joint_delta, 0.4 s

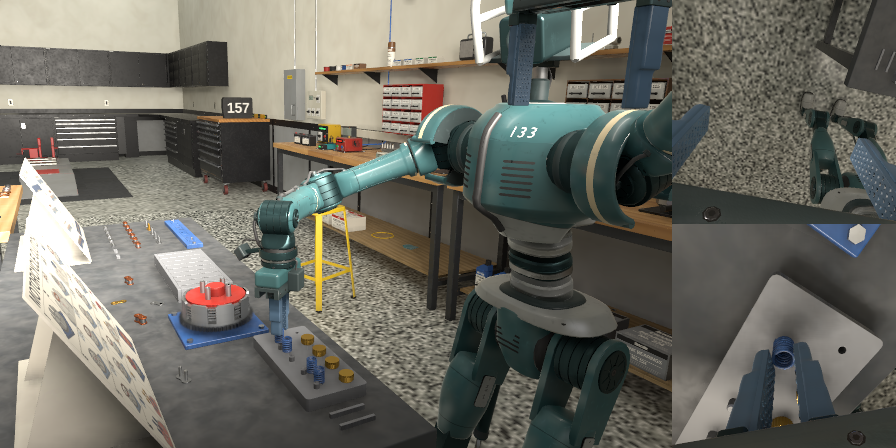R joints 65 28 -73 85 68 -92 97, 504 -128 935, 0 1 -100, -70 -72 0, 17. L joints -22 137 35 67 130 -108 8, 435 408 1361, 0 0 -100, 0 -100 0, 110. Torso joints 476. Base. Camera 836 738 1355, -45 -86 -23, -89 46 1

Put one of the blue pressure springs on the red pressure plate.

R523520525493519472508483 B500500500
